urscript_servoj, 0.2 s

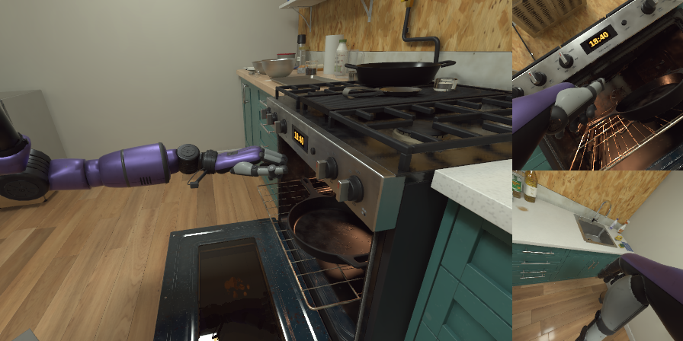R joints 118 6 -88 92 -104 91 -94, 721 117 843, 0 0 -100, 100 0 0, 168, tips 26 -18 216, 37 182 218, 7 183 219, -22 184 213, -49 181 180. L joints -21 5 59 97 87 -22 -62, 363 988 272, 54 37 -75, -58 -49 -65, 0, tips 113 -167 139, 39 -105 158, 8 -108 166, -22 -100 158, -52 -91 136. Torso joints 408. Camera 795 250 748, -52 74 -43, 83 55 -5
servoj([2.0564, 0.0981, -1.5362, 1.6025, -1.8109, 1.5888, -1.6447]) # right
rq_move(0) # right
set_thumb([0.026, -0.018, 0.216]) # right
set_index([0.037, 0.182, 0.218]) # right
set_middle([0.007, 0.183, 0.219]) # right
set_ring([-0.022, 0.184, 0.213]) # right
set_little([-0.049, 0.181, 0.180]) # right
servoj([-0.3635, 0.0952, 1.0286, 1.6903, 1.5187, -0.3800, -1.0840]) # left
rq_move(255) # left
set_thumb([0.113, -0.167, 0.139]) # left
set_index([0.039, -0.105, 0.158]) # left
set_middle([0.008, -0.108, 0.166]) # left
set_ring([-0.022, -0.100, 0.158]) # left
set_little([-0.052, -0.091, 0.136]) # left
set_torso([0.408])

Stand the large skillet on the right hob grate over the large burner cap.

servoj([-0.3530, 0.1201, 1.0166, 1.6719, 1.4807, -0.3735, -1.0378]) # left
set_thumb([0.113, -0.167, 0.140]) # left
set_ring([-0.022, -0.100, 0.157]) # left
